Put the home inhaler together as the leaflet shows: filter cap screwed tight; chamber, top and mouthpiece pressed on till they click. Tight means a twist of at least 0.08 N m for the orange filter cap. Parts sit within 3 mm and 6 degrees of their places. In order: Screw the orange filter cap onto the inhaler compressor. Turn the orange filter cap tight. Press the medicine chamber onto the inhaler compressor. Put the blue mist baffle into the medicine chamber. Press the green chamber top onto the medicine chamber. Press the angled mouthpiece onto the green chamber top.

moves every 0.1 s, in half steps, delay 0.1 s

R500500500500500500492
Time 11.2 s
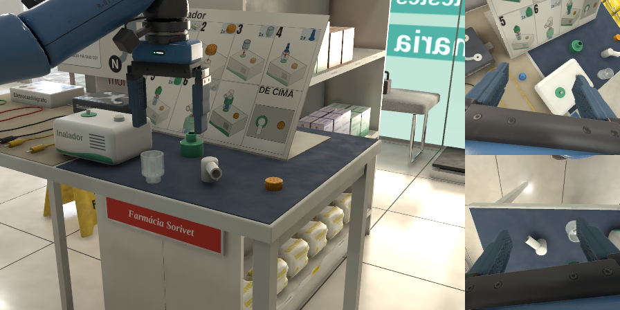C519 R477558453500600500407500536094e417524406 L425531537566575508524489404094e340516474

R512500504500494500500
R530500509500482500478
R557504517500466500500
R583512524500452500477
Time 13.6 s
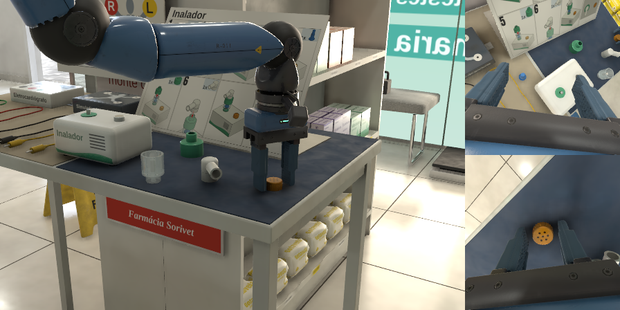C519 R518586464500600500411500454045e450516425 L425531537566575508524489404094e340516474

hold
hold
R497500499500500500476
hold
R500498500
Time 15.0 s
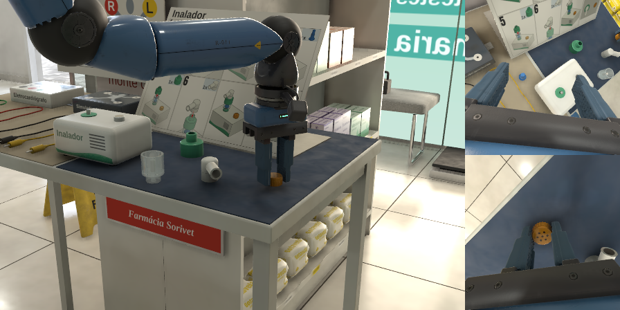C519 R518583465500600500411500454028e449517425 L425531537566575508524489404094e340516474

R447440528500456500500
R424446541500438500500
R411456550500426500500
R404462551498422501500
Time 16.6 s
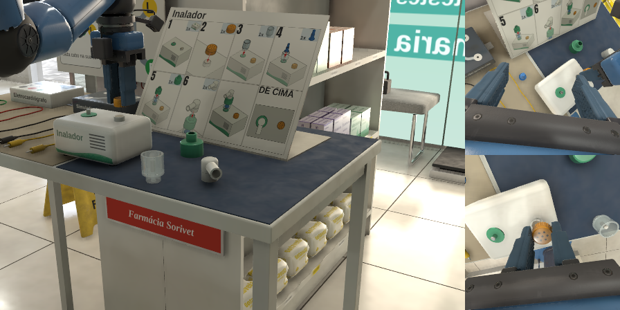C519 R447560504500600500582500442028e425521429 L425531537566575508524489404094e340516474

R495500503
hold
hold
R502508499
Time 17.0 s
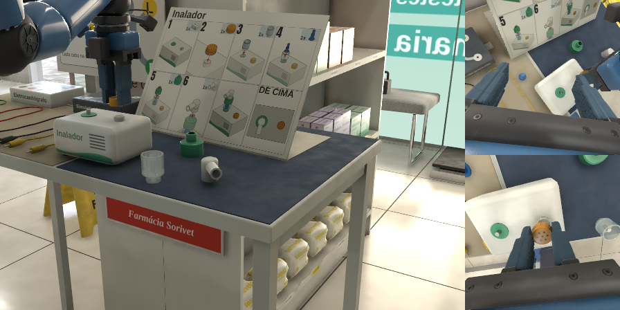C519 R446560504501600500584500446028e424521430 L425531537566575508524489404094e340516474

R502516499
R502522499
R502524499
R502520499
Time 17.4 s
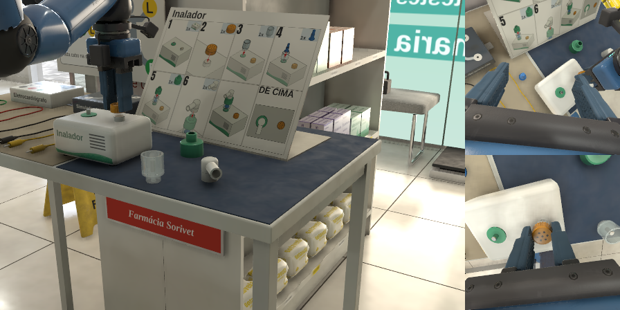C519 R446564504501600500584499446028e424521429 L425531537566575508524489404094e340516474

R502514499501504502500
R499508498501530502500
R500504500500560500500
R500504500500586500500
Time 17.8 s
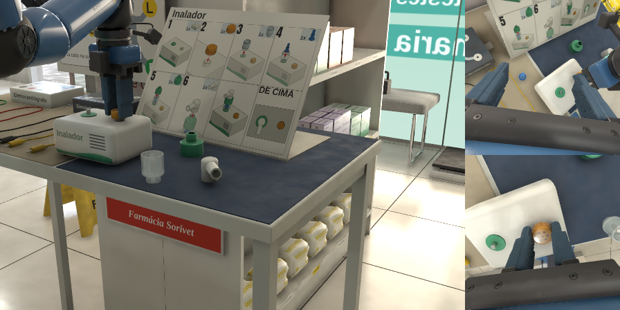C519 R446566504500600500574500433028e424521429 L424531537566575508524489404094e340516474

R500504500500604500500
R500504500500612500500
R500504500500616500500
R500504500500616500500
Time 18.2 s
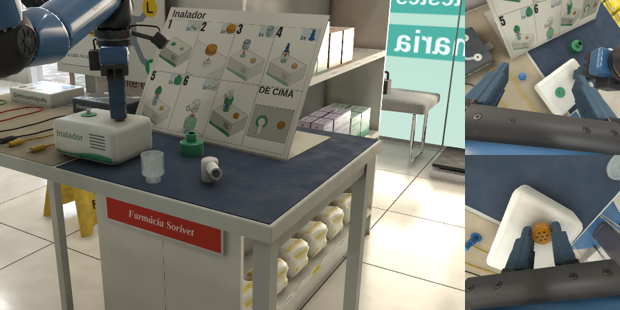C519 R446566504500600500505500400028e424521429 L424531537566575508524489404094e340516474

R500504500500614500500
R500504500500614500500
R500504500500614500500
R500504500500614500500
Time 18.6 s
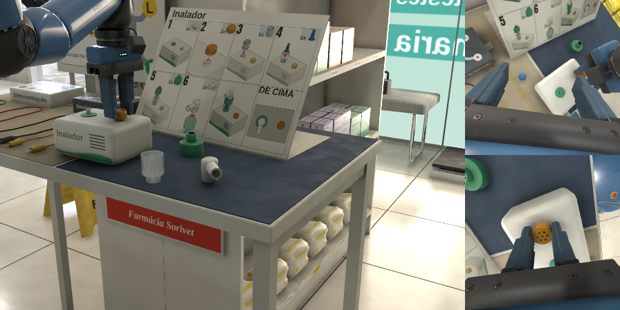C519 R446566504500600500427500432028e424521429 L425531537566575508524489404094e340516474

R500504500500614500500
R500504500500616500500
R500504500500616500500
R500504500502614499500
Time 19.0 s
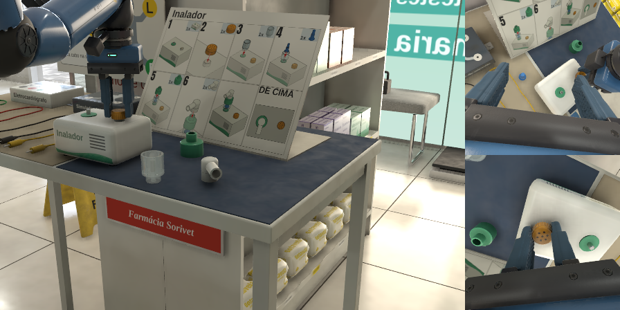C519 R446566504500600500401500513028e424521429 L425531537566575508524489404094e340516474

R500504500502614499500
R500504500500616500500
R500504500500614500500
R500504500500614500500
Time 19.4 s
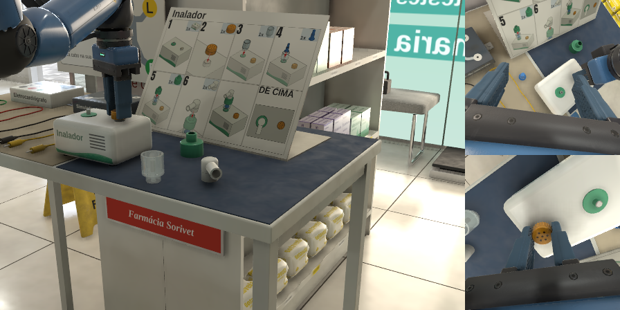C519 R447566504500600500446500584028e424521429 L425531537566575508524489404094e340516474

R500504500500614500500
R500504500500614500500
R500504500500616500500
R500504500500616500500
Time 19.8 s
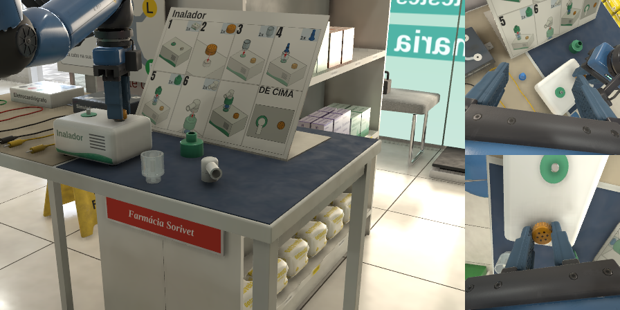C519 R447566504500600500529500596028e424521429 L425531537566575508524489404094e340516474

R500504500500614500500
R500504500500614500500
R500504500500612500500
R500504500500594500500
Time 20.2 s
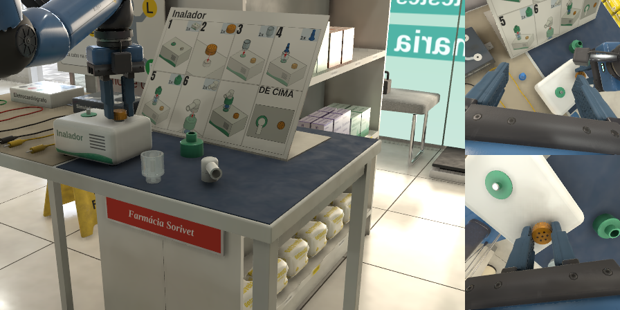C519 R447566504500600500592500540028e424521429 L424531537566575508524489404094e340516474

R500504500500572500511
R500504500500542500500
hold
hold
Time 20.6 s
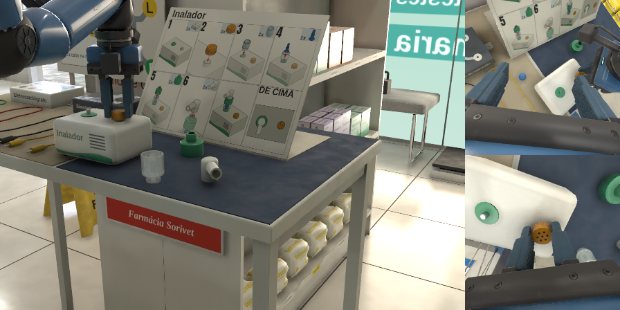C519 R446566504500600500600500496029e424521429 L424531537566575508524489404094e340516474

R500502500
hold
R499498498500496500500
R500498500500472500500
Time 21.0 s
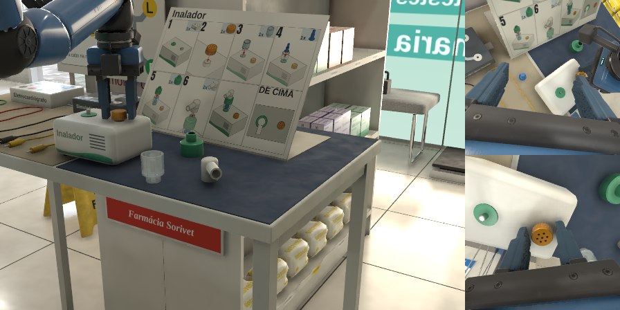C519 R447567504500600500600500497039e424521429 L425531537566575508524489404094e340516474

R500498500500444500500
R500498500500420500500
R500500500500402500500
R500500500500394500500
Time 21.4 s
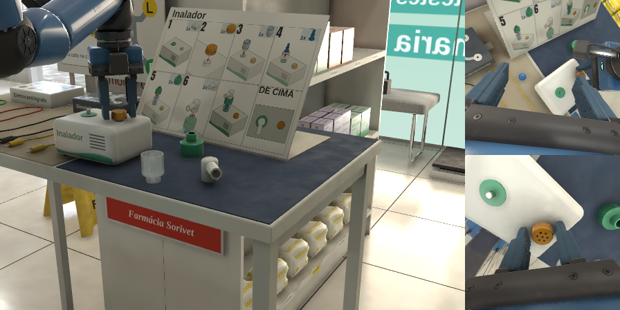C519 R447567504500600500590500544039e424521429 L425531537566575508524489404094e340516474

R500500500500394500500
R500500500500394500500
R500500500500392500500
R500500500500392500500
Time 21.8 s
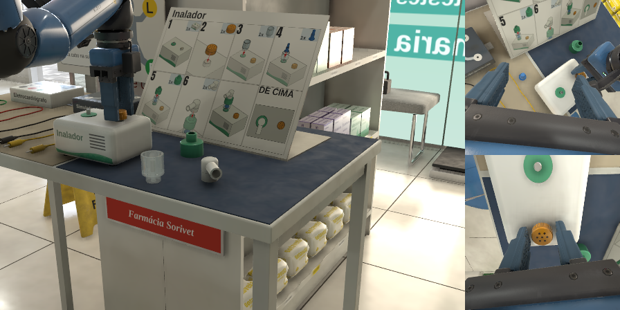C519 R447567504500600500529500596039e424521429 L425531537566575508524489404094e340516474

R500498500500394500500
R500498500498394501500
R499500498498394501500
R500500500500394500500
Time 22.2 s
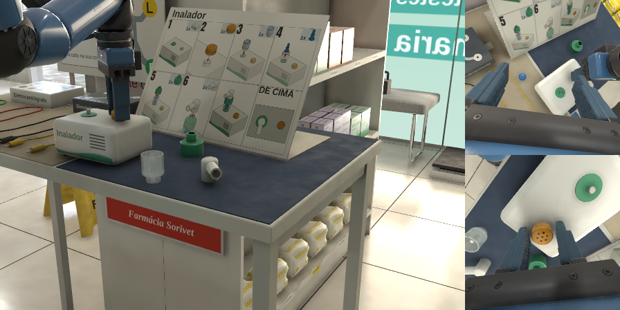C519 R447567504500600500450500587039e424521429 L425531537566575508524489404094e340516474

R500500500500392500500
R500500500500392500500
R499500498500394500500
R499498498500394500500
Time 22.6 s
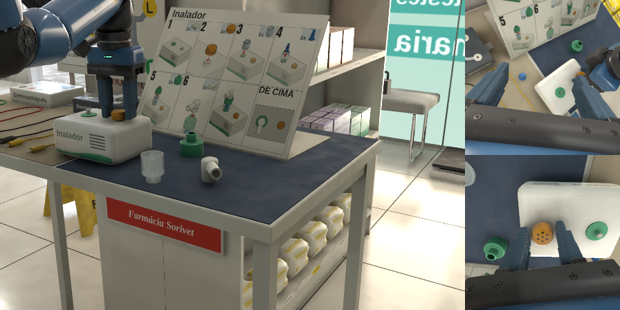C519 R447567504500600500402500522039e424521429 L425531537566575508524489404094e340516474

R500498500500394500500
R500500500500394500500
R500500500500392500500
R500500500500392500500
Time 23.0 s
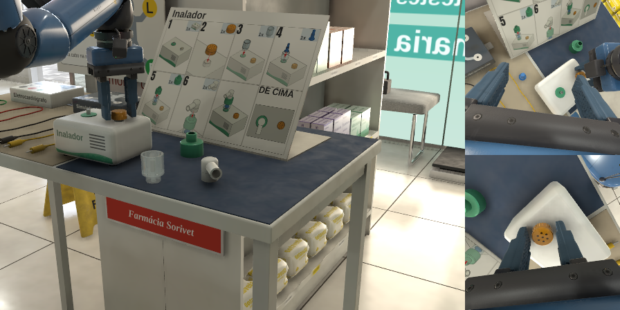C519 R446567504500600500417500444039e424521428 L425531537566575508524489404094e340516474

R500500500500396500500
R500500500500412500500
R500498500500434500500
R500498500500464500500
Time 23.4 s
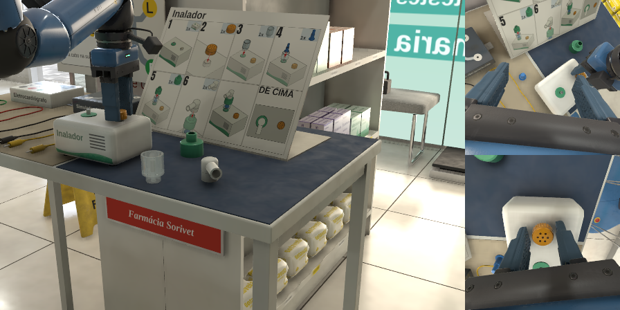C519 R447567504500600500475500403039e424521429 L425531537566575508524489404094e340516474

R500500500500488500500
hold
hold
R499498498500500500482
hold
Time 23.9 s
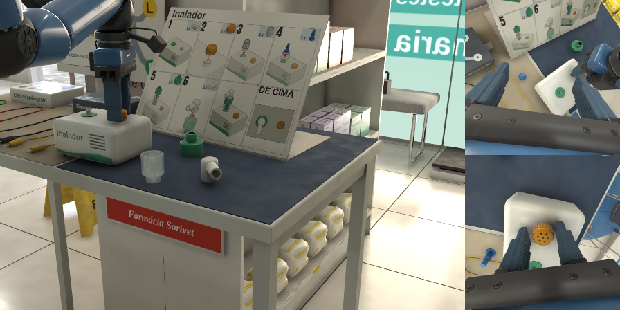C519 R447567504500600500486500401039e424521429 L425531537566575508524489404094e340516474

R500500500
hold
hold
hold
R500500500500506500500
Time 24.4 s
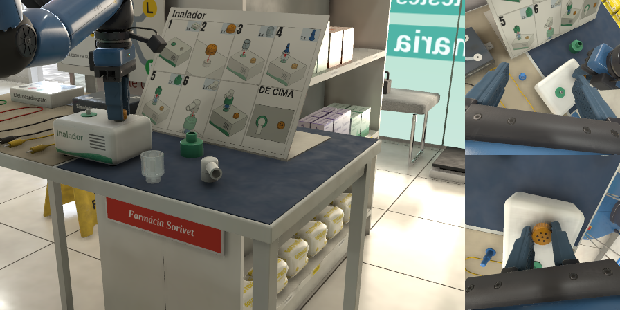C519 R446567504500600500486500401028e424521429 L425531537566575508524489404094e340516474

R500500500499528498490
R500500500499556498500
R500500500500580500500
R500500500500598500500
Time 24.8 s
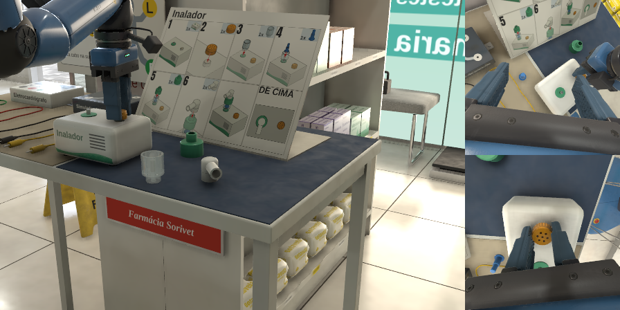C519 R446567504500600500464500407028e424521429 L425531537566575508524489404094e340516474

R500500500500606500500
R500500500500606500500
R500500500500606500500
R500500500500606500500
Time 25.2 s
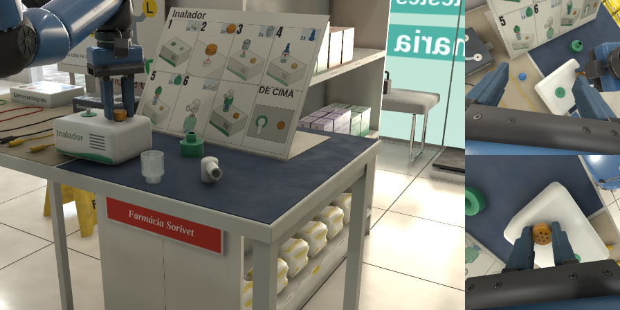C519 R446567504500600500409500459028e424521429 L425531537566575508524489404094e340516474

R500500500500608500500
R500500500500608500500
R500500500500606500500
R500500500499606498500
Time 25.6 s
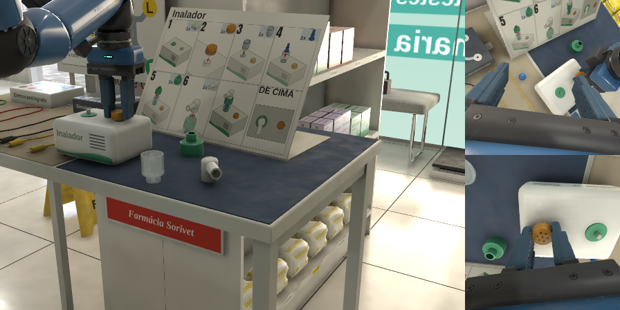C519 R446567504500600500408500539028e424521429 L425531537566575508524489404094e340516474

R500500500499608498500
R500500500500608500500
R500500500500606500500
R500500500499606498500
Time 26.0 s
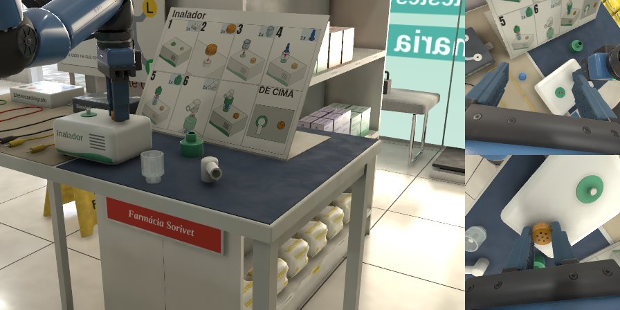C519 R446567504500600500466500594028e424521429 L425531537566575508524489404094e340516474

R500500500499606498500
R500500500500608500500
R500500500500608500500
R500500500500606500500
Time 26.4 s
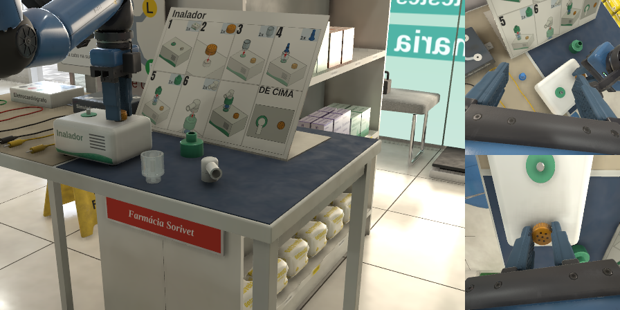C519 R446567504500600500546500589028e424521429 L425531537566575508524489404094e340516474

R500500500500606500500
R500500500500604500500
R500500500499588498500
R500500500499568498511
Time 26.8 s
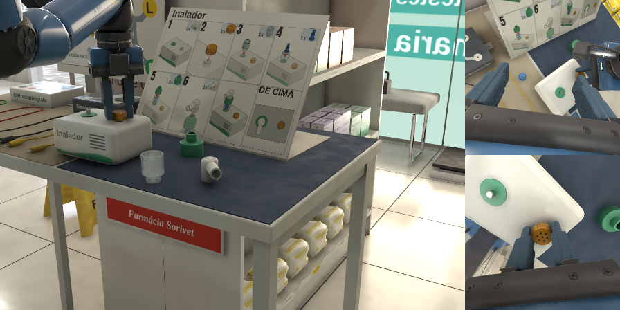C519 R446567504500600500596500528028e424521429 L425531537566575508524489404094e340516474

R500500500502538499500
R500500500502512499500
hold
hold
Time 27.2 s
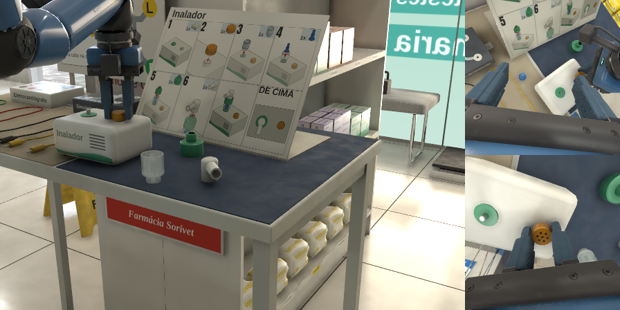C519 R446567504500600500600500495032e424521428 L425531537566575508524489404094e340516474

hold
R499500498500494500500
R499498498500472500500
R500498500500444500500
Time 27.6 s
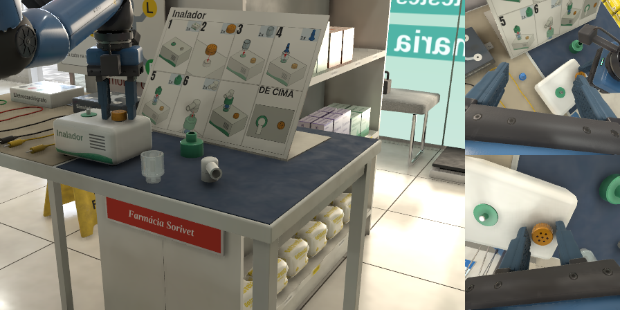C519 R446567504500600500600500497039e424521428 L425531537566575508524489404094e340516474

R500500500500418500500
R500500500500402500500
R500500500500396500500
R500500500500394500500
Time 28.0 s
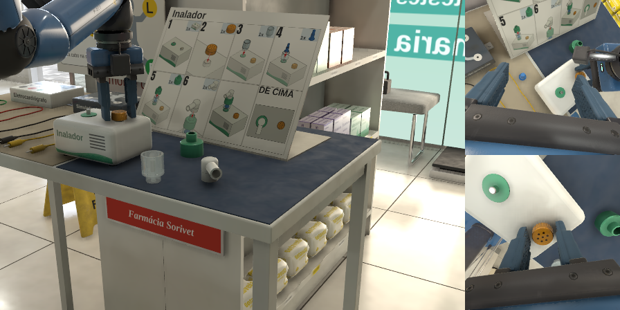C519 R446567504500600500585500553039e424521428 L425531537566575508524489404094e340516474

R500498500500394500500
R500498500500394500500
R500500500500394500500
R499500498499392498500
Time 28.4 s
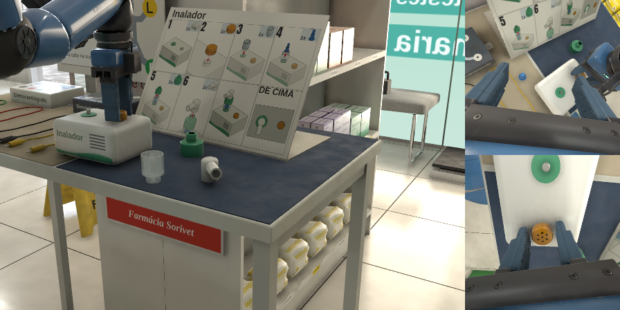C519 R446567504500600501520500598039e424521428 L425531537566575508524489404094e340516474

R499500498499392498500
R500500500498394501500
R500500500498394501500
R500498500500394500500
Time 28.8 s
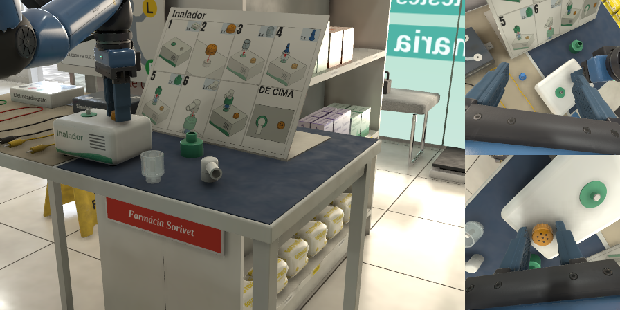C519 R446567504500600500441500581039e424521428 L425531537566575508524489404094e340516474

R500498500500394500500
R500500500500394500500
R500500500500392500500
R499500498500392500500
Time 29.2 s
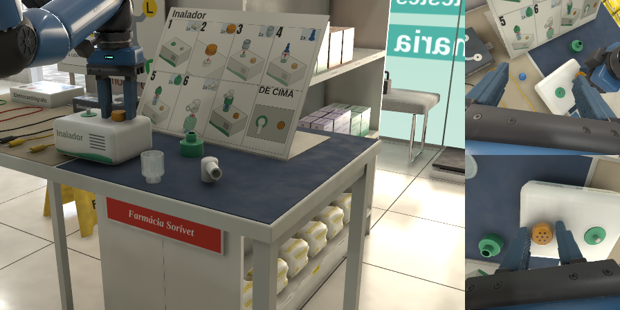C519 R446567504500600500401500512039e424521429 L425531537566575508524489404094e340516474

R499500498500394500500
R500500500500394500500
R500498500500394500500
R500498500500396500500
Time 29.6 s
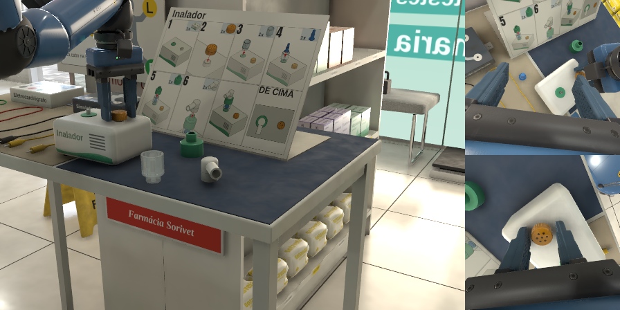C519 R446567504500600500423500436039e424521428 L425531537566575508524489404094e340516474

R500500500500412500500
R500500500500432500500
R500498500500462500500
hold
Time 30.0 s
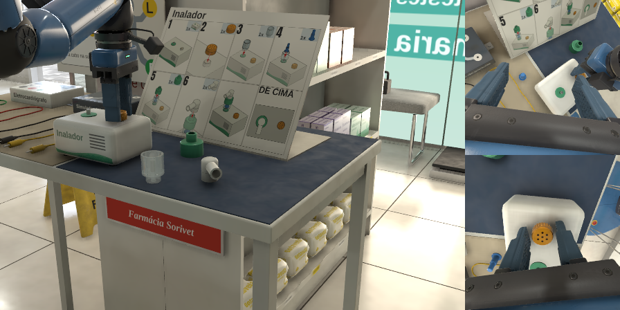C519 R446567504500600500480500402039e424521429 L425531537566575508524489404094e340516474

hold
hold
R500500500500500500482
hold
hold
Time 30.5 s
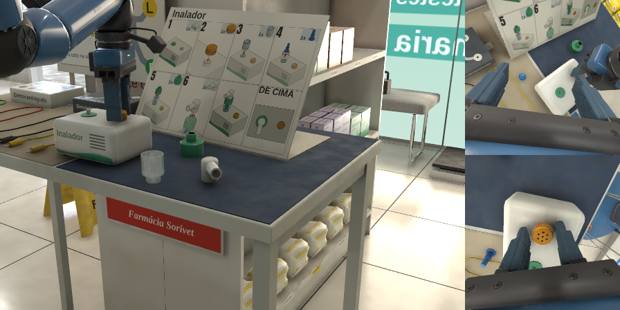C519 R446567504500600500486500401039e424521429 L425531537566575508524489404094e340516474

hold
R500500500
hold
R500500500500516500500
R500502500502542499490
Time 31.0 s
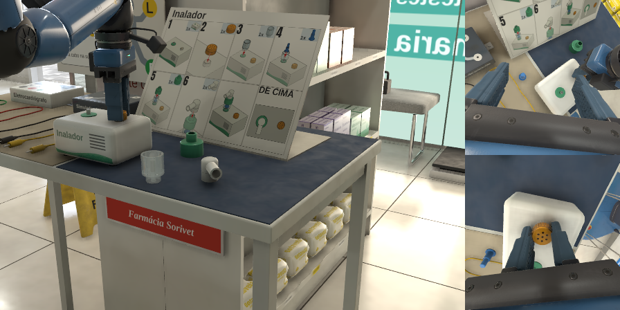C519 R446567504500600500486500401028e424521429 L425531537566575508524489404094e340516474

R500502500501568497500
R499502498500590500500
R499502498500602500500
R499502498500606500500
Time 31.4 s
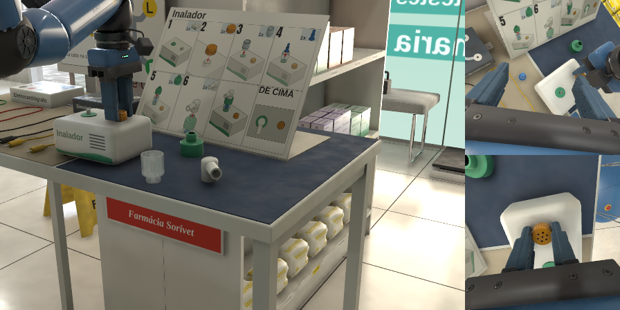C519 R446567504500600500440500420028e424521428 L425531537566575508524489404094e340516474

R499502498500608500500
R499502498500608500500
R499502498500606500500
R499502498500606500500
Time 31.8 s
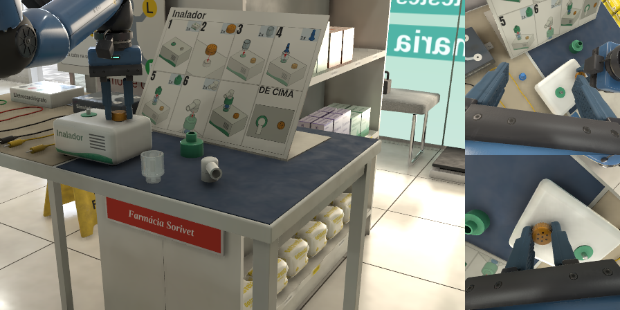C519 R446567504500600500401500489028e424521429 L425531537566575508524489404094e340516474

R499502498500608500500
R499502498500608500500
R499502498500606500500
R499502498500606500500
